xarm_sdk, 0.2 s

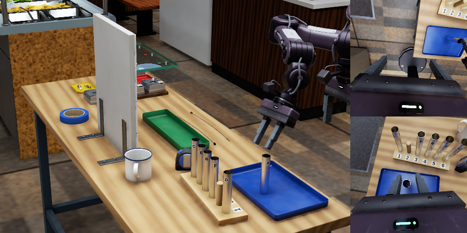R 548 -144 971, 57 12 -81, 22 -98 1, 35. L 498 115 1114, 0 0 -100, 0 -100 0, 110. Camera 1471 1113 1682, -42 -83 -38, -89 45 1
right.set_servo_cartesian([548.3, -143.9, 970.6, 179.6, -35.7, 12.9])
right.set_gripper_position(272)
left.set_servo_cartesian([498.2, 114.7, 1114.0, -179.9, 0.1, 0.0])
left.set_gripper_position(850)

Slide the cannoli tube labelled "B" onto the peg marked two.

right.set_servo_cartesian([584.7, -161.6, 981.7, 179.6, -35.6, 6.9])
left.set_servo_cartesian([499.0, 114.7, 1113.6, -179.9, 0.1, 0.0])
